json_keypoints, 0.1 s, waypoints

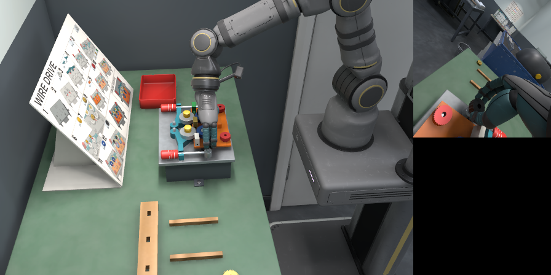R 440 106 944, 0 -1 -100, 12 99 -1, 21, tips 11 22 104, 20 55 105, 5 56 105. Base. Camera 507 832 1583, -6 -75 -66, -100 8 0
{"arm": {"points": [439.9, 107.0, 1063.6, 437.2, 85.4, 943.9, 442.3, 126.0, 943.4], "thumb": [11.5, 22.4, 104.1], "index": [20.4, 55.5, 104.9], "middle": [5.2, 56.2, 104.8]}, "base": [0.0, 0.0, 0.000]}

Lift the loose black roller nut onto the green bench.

{"arm": {"points": [433.8, 146.4, 1033.6, 423.5, 136.9, 913.7, 442.6, 155.9, 913.6], "thumb": [14.5, 43.3, 97.1], "index": [18.1, 45.6, 102.3], "middle": [4.6, 47.1, 101.6]}, "base": [-0.6, 0.2, -0.001]}
